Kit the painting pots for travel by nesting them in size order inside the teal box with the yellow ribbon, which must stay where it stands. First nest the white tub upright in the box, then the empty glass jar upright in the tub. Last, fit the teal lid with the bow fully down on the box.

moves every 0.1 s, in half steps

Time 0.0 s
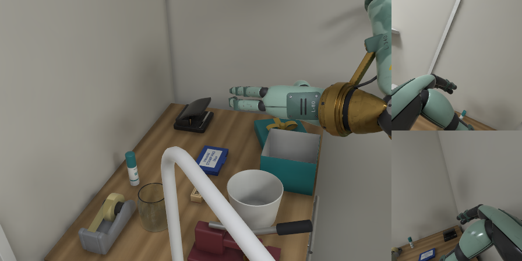C533 R612573480422546457446486583081t513490603i518589604m503590605e707568455 L524567378483532593598501517081t513510603i518411604m503411605e563528383

R500500497 L500500497
R500494497 L500494497
R502480496e499480501 L500482497e500482503
R502464496e500464500 L503466497e499464501
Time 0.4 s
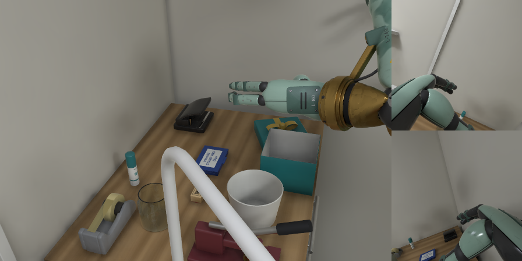C533 R612570480422546457446487583081t513490603i518589604m503590605e707566455 L524564378483532593598501517081t513510603i518411604m503411605e563527384

R502454496e499456501 L503456497e500456503
R501454499e499456501 L500454497e501458504
R501462499e499458501 L500462497e499460501
R500476497e499470501 L501476499e496468498
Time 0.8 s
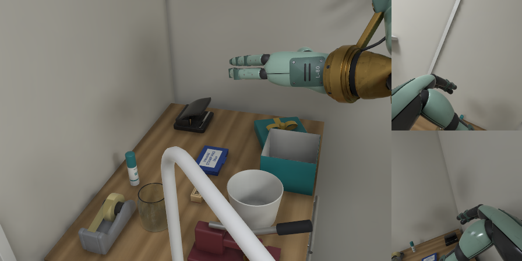C533 R612561480422546457446486583081t513490603i518589604m503590605e707557455 L524555378483532593598501517081t513510603i518411604m503411605e563517384

Le497486500
L500500497
hold
hold
hold
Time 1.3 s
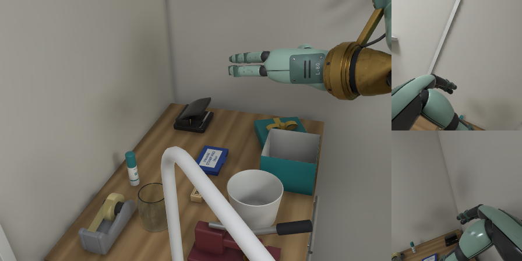C533 R612561480422546457446487583081t513490603i518589604m503590605e707555455 L524555378483532593598501517081t513510603i518411604m503411605e563516383

L496514507490514501500t500493501i500507501m500507500
L490530515479528504500t500488501i500512501m500512500
L484540521473536503500t500488501i500513501m500512500
L482544525470540503500t500488500i500511500m500512500
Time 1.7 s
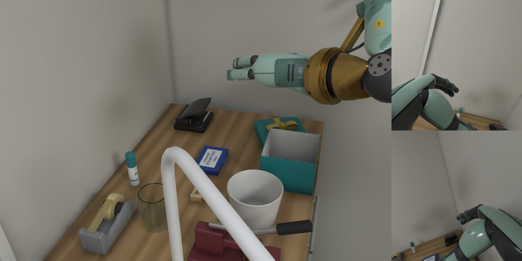C533 R612561480422546457446486583081t513490603i518589604m503590605e707555455 L523561381499544590600504499066t513500605i518422606m503421605e559517383

L482550528469544505500t500489500i500511500m500512500
L484552529467548506500t500488500i500510500m500512500
L485554528469550508500t500488500i500511500m500512500
L486556526470550509500t500496500i500504500m500505500
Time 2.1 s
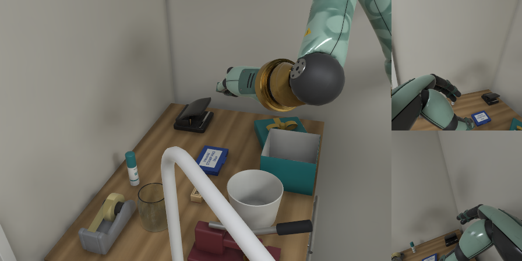C533 R612561480422546457446487583081t513490603i518589604m503590605e707555455 L519573387526564572593504463040t513487605i518435606m504435605e551522385

L488558528473552509500t500493499i500506499m500503499
L489558527477554511500t500499500i500504500m500503500
L492560524481554512500t500497500m500504500
L494562520487556512500t500495499i500504499m500502500
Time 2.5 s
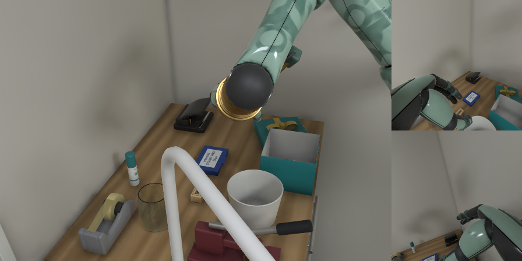C533 R612561480422546457446487583081t513490603i518589604m503590605e707555455 L517586392545578544570500428030t513483604i518441606m504440605e544528388

L495562518493556513500t501482496i500512497m500506499
L495562515497556514500t500497500i500502500m500501500
L497560514502556517500t501493498i500504499m500504499
L500558514507556519500t499508502i500493502m500498501
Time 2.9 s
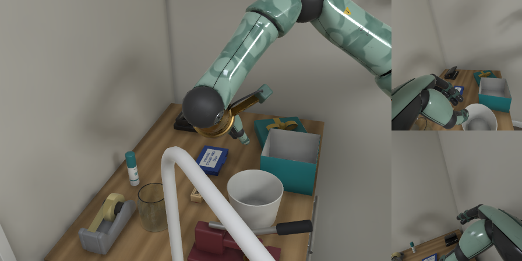C533 R612561480422546457446487583081t513490603i518589604m503590605e707555455 L516599395551583523538502407016t513473603i518447604m504443605e536537388

L502558511512556519500i500495501
L501556510515554519500
L501556507521552522500m500499500
L500556506525548523500
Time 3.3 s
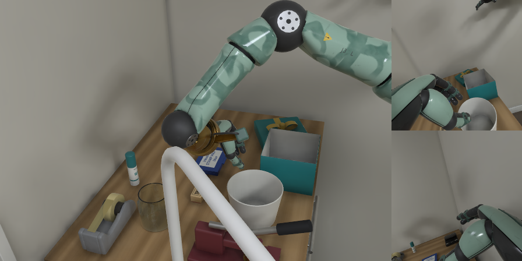C533 R612561480422546457446487583081t513490603i518589604m503590605e707555455 L515612398546588510495514401025t512479604i518442605m504441606e530548386

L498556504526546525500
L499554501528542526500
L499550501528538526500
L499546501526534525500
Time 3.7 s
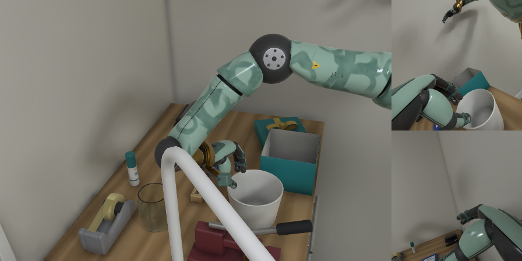C533 R612561480422546457446486583081t513490603i518589604m503590605e707555455 L514626399532593517455531416026t512480605i518442605m504441605e527559383

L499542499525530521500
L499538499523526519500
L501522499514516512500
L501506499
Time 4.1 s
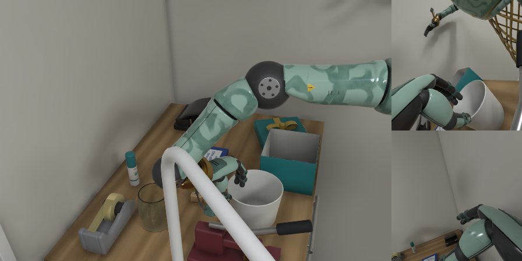C533 R612561480422546457446486583081t513490603i518589604m503590605e707555455 L513633399525593526437536432026t512480605i518442605m504441605e525567381

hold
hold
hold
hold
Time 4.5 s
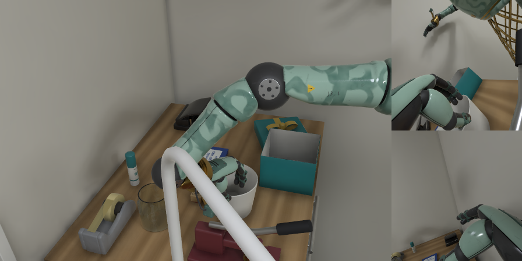C533 R612561480422546457446486583081t513490603i518589604m503590605e707555455 L513634399524593526436536432026t512480605i518442605m504441605e525567381

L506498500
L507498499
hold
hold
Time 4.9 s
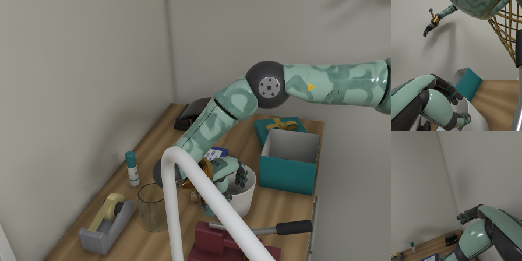C533 R612561480422546457446487583081t513490603i518589604m503590605e707555455 L513633399524593526437536431026t512480605i518442605m504441605e525567381

hold
L496498504500486500500
L487498510500472500500
L484498509500468500500
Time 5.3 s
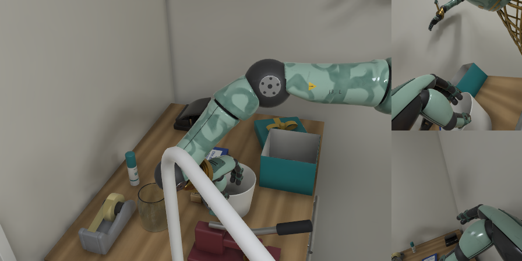C533 R612561480422546457446487583081t513490603i518589604m503590605e707555455 L511633401521593529446536424026t512480605i518442605m504441605e525566381

L486500511501466501500e502482484
L484502512500466503500e500484489
L485506514500468500500
L492522515500476500500
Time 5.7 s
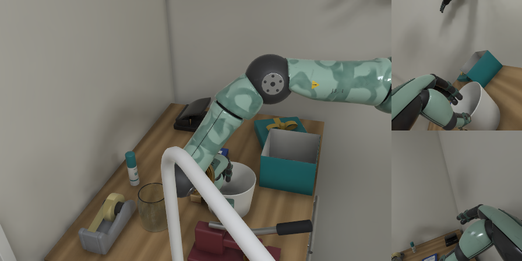C533 R612561480422546457446486583081t513490603i518589604m503590605e707555455 L507635404513593533466536413026t512480605i518442605m504441605e525563378

L498538516500484500500
L502542514
L505540511t501497500i500503500m500504500
L507532507t501494499i500503499m500502499
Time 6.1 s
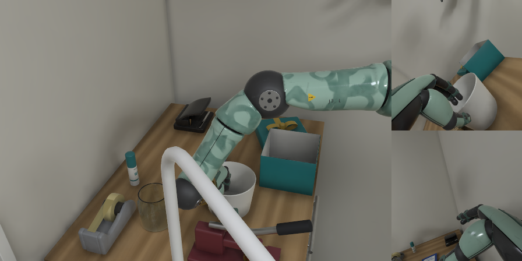C533 R612561480422546457446487583081t513490603i518589604m503590605e707555455 L507644407512593534470536411023t512479605i518443605m504443605e525570379

L505522506t500497500i500503500m500503500
L504510502t500495499i500503499
L504502499t500501500i500501500
Lt500501500
Lt500498501i500502501m500504500
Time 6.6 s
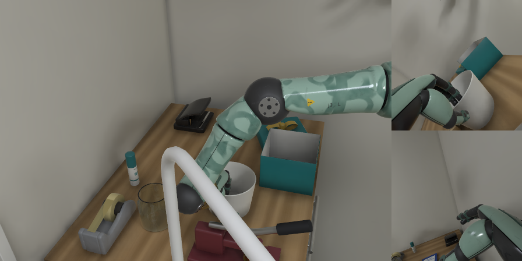C533 R612561480422546457446486583081t513490603i518589604m503590605e707555455 L507646408512593534470536411018t513475604i518446605m504445605e525573379

Li500503500m500505500
Lt500496500i500505500m500505500
Lt500496500
Lt500495498i500503499m500501499
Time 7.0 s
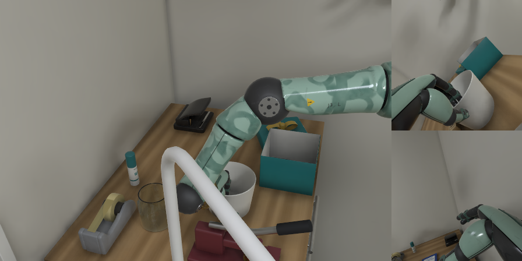C533 R612561480422546457446486583081t513490603i518589604m503590605e707555455 L507646408512593534470536411011t513473605i518449605m504450605e525573379

Lt500497500i500503500m500502500
Lt500496499i500502500m500502500
Lt501492498i500505499m500503499
Lt500499500i500501500m500501500
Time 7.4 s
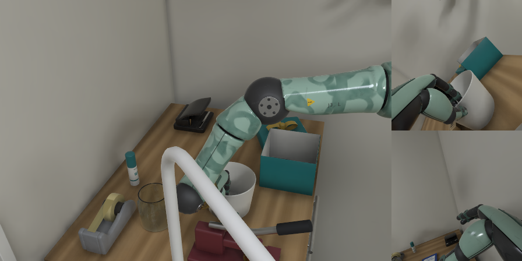C533 R612561480422546457446486583081t513490603i518589604m503590605e707555455 L507646408512593534470536411002t513467604i518453605m504452605e525573379

Lt500496499i500503499m500502499
Lt501492497i499506498m500503499
Lt501489496i499508497m500504498
hold
Lt501490496m500504498
Li500507497
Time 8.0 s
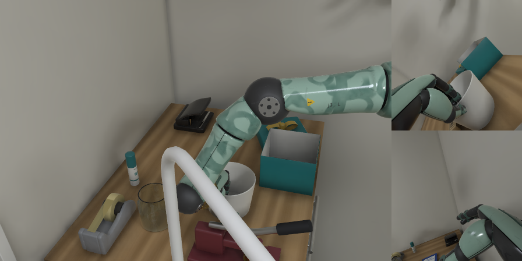C533 R612561480422546457446486583081t513490603i518589604m503590605e707555455 L507646408512593534470536411000t513465603i517454605m503453604e525573379

hold
hold
L503484500
L503466500
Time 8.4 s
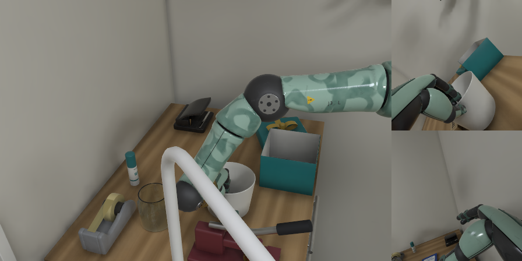C533 R612561480422546457446487583081t513490603i518589604m503590605e707555455 L507644408512593534470536411000t513465603i518454605m503453604e525571379

L503446500500502500500
L503430500500506500500
L504414499501508501500
L507404502500510500500
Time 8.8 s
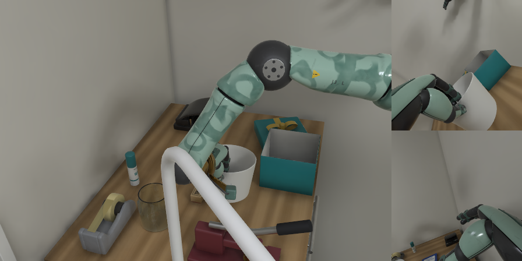C533 R612561480422546457446486583081t513490603i518589604m503590605e707555455 L507628408512594533466535413000t513465603i518454605m503453604e526559380

L521408516500518500500e519434518
L534422534500526500500
L545452548501532499500
L554480557501536499500
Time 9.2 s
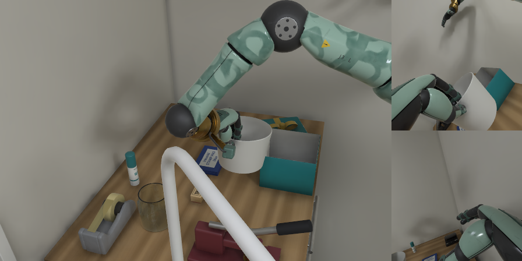C533 R612561480422546457446486583081t513490603i518589604m503590605e707555455 L514614416519594530449535421000t513465603i518454605m503453604e531546386

L558498561501538499500
L560502561501536499500
L560504561500536500500
L560504561500536500500
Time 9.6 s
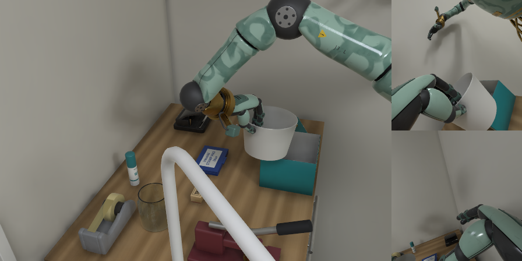C533 R612561480422546457446487583081t513490603i518589604m503590605e707555455 L527615429526594523430535438000t513465603i518454605m503453604e535546397

L559502560501536499500
L556502557501532499500
L545502545501526499500
L533502532501520499500
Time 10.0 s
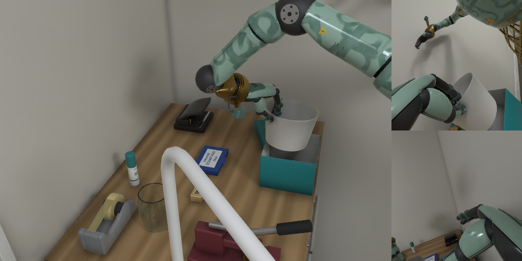C533 R612561480422546457446487583081t513490603i518589604m503590605e707556455 L538616441531594516418535455000t513465603i518454605m503453604e540548408

L517500515
L506500500
L502500496
hold
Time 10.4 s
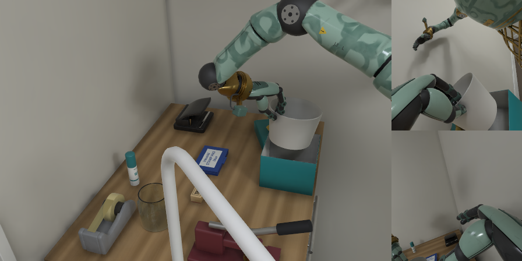C533 R612561480422546457446486583081t513490603i518589604m503590605e708556455 L539616442532593516417536457000t513465603i518454605m503453604e541549410

hold
hold
L500500497
L499500496
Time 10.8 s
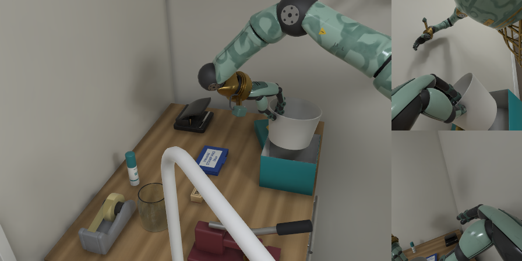C533 R612561480422546457446486583081t513490603i518589604m503590605e707556455 L539616442532593516417536457000t513465603i518454605m503453604e541549409

hold
hold
hold
L503520497503506497500
L501540499506510492500
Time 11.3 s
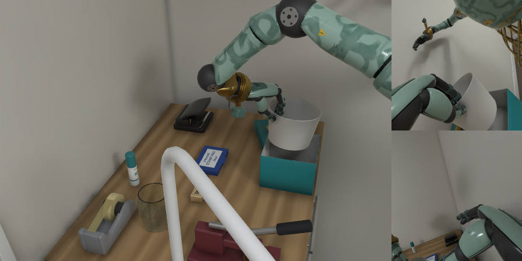C533 R612561480422546457446486583081t513490603i518589604m503590605e707556455 L539616442532593516417536458000t513465603i518454605m503453604e540551410

L500552500506510489500
L501556499506508492500
L502558496
L502558496
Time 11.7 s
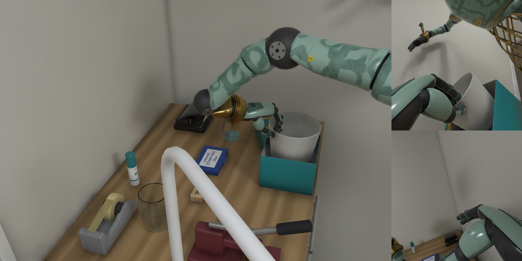C533 R612561480422546457446487583081t513490603i518589604m503590605e707556455 L539630442540590517417543466000t513465603i518454605m503453604e537565411

L502550496498500507500
L503542497494500514500
L506530500489498524500
L508522500488498531500e518468522
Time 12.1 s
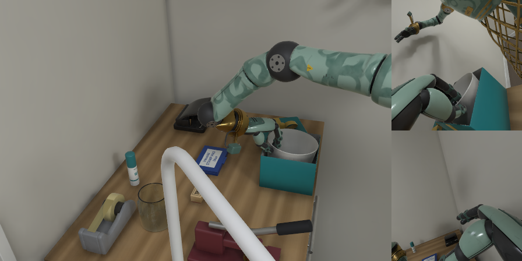C533 R612561480422546457446486583081t513490603i518589604m503590605e708556455 L539640442531594513413533464000t513465603i518454605m503453604e539570413

L507518499486500532500e522462520
L507518499486500532500
L506516500488500531500
L504512499488500528500t500493498i500506498m500502500
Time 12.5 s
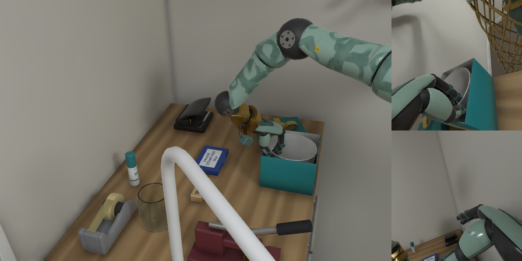C533 R612561480422546457446486583081t513490603i518589604m503590605e708556455 L539644442507600504408508461000t513465603i518454604m503454604e544562418

L504506499491500517500t500497499i500502499m500501500
L504502499t500500499i500499500m500499500
L503500497t500501499i500497500m500497500
L503498497t500502499i500497500m500496500
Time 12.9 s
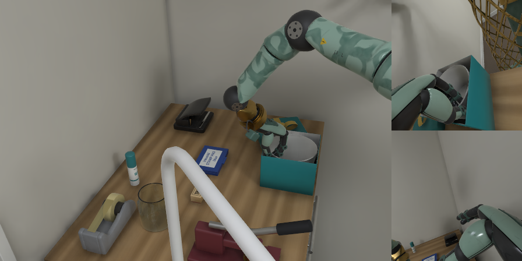C533 R612561480422546457446486583081t513490603i518589604m503590605e707555455 L540645443500600500408500461002t513467603i518453604m503453604e547560420

L503496497t500501500
L503494497
L503496497
hold
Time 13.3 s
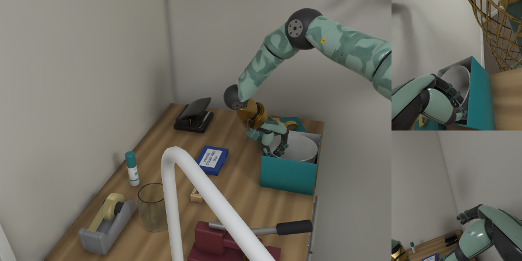C533 R612561480422546457446486583081t513490603i518589604m503590605e708556455 L540644443500600500408500461006t513469603i518451604m503450604e547559420

hold
hold
L500480497
L500458497t500504500i500496500m500496500
L496444493503492503500t500516501i500486501m500487501
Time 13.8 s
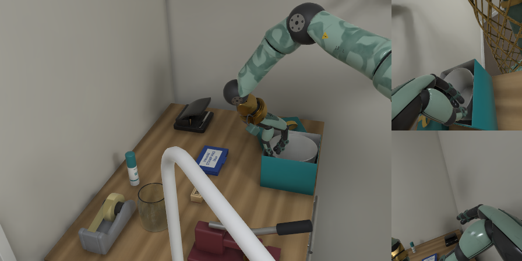C533 R612561480422546457446487583081t513490603i518589604m503590605e708556455 L540640443500600500408500461007t513469603i518450604m503449604e548555420

L488442487504480504500t500524501i500478501m500479501
L467460476505472506500t500528501i500473501m500476501
L447482467508466506500t500527499i500473499m500473500
L436496464508464506500t500519499m500480500
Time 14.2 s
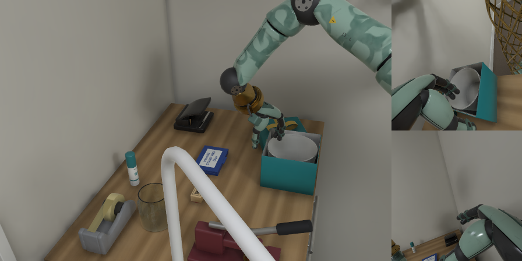C533 R613561480422546457446486583081t513490603i518589604m503590605e708556455 L533631439495600504417498444064t513498605i518421606m503422606e546546414

L432500463507464507500t500512498i500490498m500488499
L432500463507464510500e469500461
L433500461507464510500
L435500463507464507500
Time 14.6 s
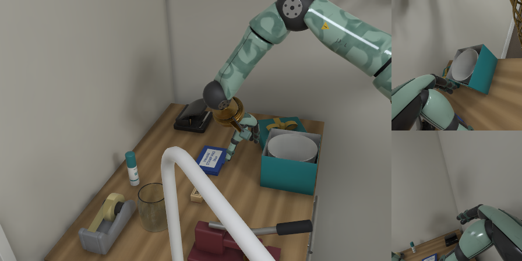C533 R612561480422546457446487583081t513490603i518589604m503590605e707556455 L518631431488599507436498423081t513510603i518411604m503411605e539545405

L435500463507464507500
L435500463507464510500
L436500464507464510500
L436500464508462509500
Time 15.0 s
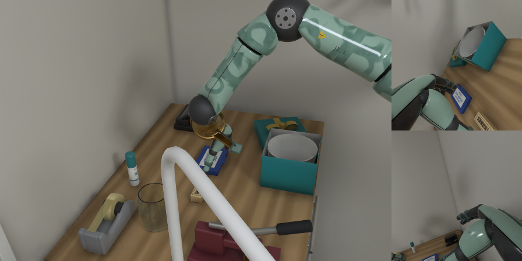C533 R612561480422546457446486583081t513490603i518589604m503590605e707556455 L503631424480598508459499409081t513510603i518411604m503410605e534547398

L435500463508462509500
L433500464507464510500
L435500466507464510500
L435500466508464509500
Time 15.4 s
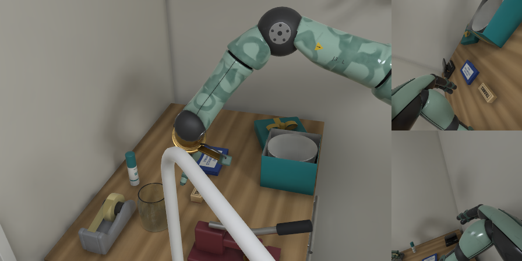C533 R612561480422546457446486583081t513490603i518589604m503590605e707556455 L487631416472596507486503401081t513510603i518411604m503410605e531550391

L437504466508464509500e484524471
L446516472505470509500e484532474
L457524480504478507500
L476516489501488504500
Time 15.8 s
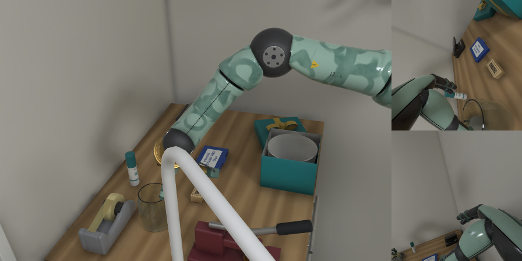C533 R612561480422546457446486583081t513490603i518589604m503590605e707555455 L476634410466594505506508400081t513510603i518411604m503410605e527557386

L494504497
hold
hold
hold
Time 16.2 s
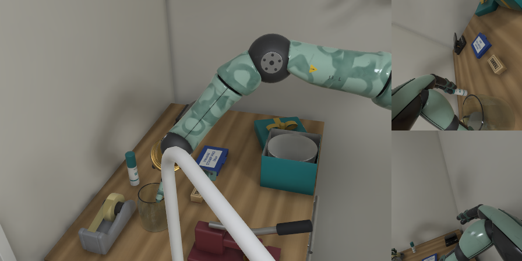C533 R612561480422546457446487583081t513490603i518589604m503590605e707556455 L473635410465594504509508401081t513510603i518411604m503410605e527558385

hold
L504500499
L506498500
L506498500
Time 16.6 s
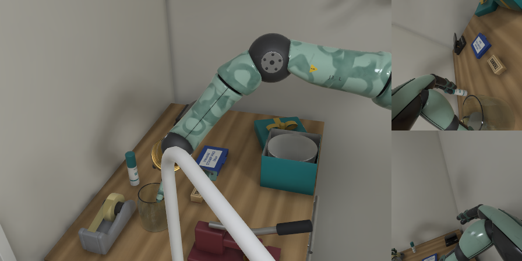C533 R612561480422546457446486583081t513490603i518589604m503590605e707555455 L474635410465594504509508401081t513510603i518411604m503410605e527558385

hold
hold
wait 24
L497520500
L490540501
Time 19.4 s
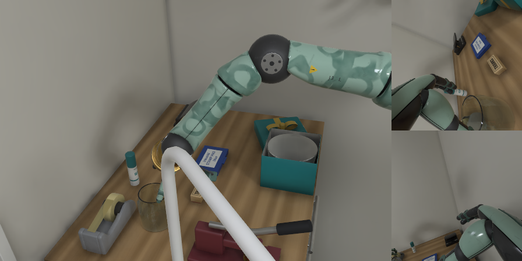C533 R612561480422546457446486583081t513490603i518589604m503590605e707555455 L473637410465594504509508401081t513510603i518411604m503410605e527560386

L487548501
L489544500
L492536500
L497526500
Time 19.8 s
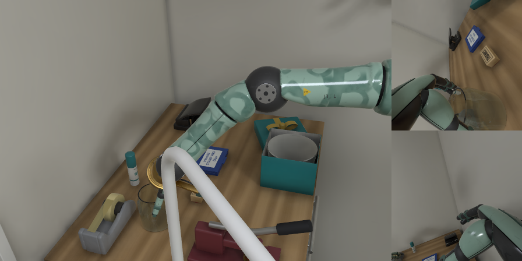C533 R612561480422546457446487583081t513490603i518589604m503590605e707555455 L470647410465594504509508401081t513510603i518411604m503410605e526572386

L501512499
hold
hold
Lt500491501i500507501m500504500
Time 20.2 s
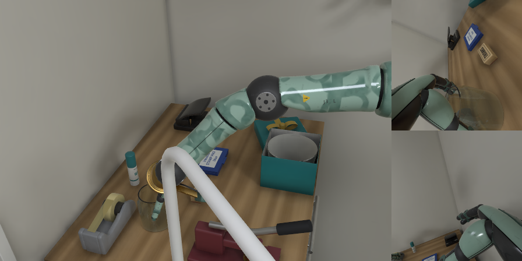C533 R612561480422546457446486583081t513490603i518589604m503590605e707556455 L470649410465594504509508401081t513510603i518411604m503410605e526575386

Lt500490501i500509501m500505500
Li500508501m500505500
Lt500493500i500506500m500505500
Lt500499500i500501500m500505500
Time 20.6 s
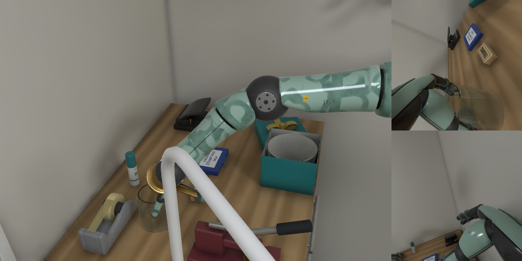C533 R612561480422546457446486583081t513490603i518589604m503590605e707555455 L470649410465594504509508401072t513502604i518419605m503416605e526575386

Lm500505500
Lm500505500
Lt500490501i500507501m500501500
Lt500481500i499512501m500503500
Lt501475500i499515501m501505500
Li499515501m501506500
Li499516501m500507500
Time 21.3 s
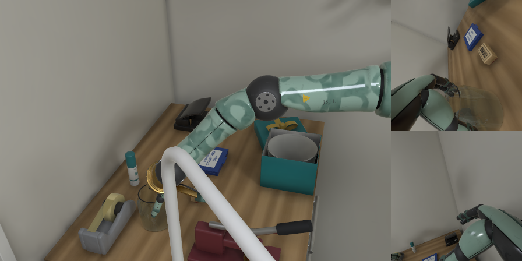C533 R612561480422546457446486583081t513490603i518589604m503590605e707556455 L470649410465594504509508401068t513500604i518419605m503419605e526575386

Lm500507500
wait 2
L504482499
L504464499
L504444499500504500500
